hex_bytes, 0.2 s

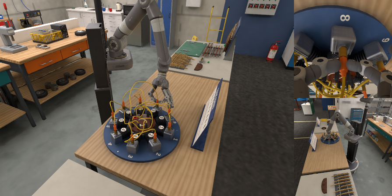R 68 688 974, -16 90 -41, 88 -6 -47, 8, tips 0 -16 157, 30 99 175, 0 15 161, -30 99 174. Base. Camera 1644, 0 56 83, 100 0 0

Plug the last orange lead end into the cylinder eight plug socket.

800800800800800800E1D80070B8668008B77778009668A6800891798800800800
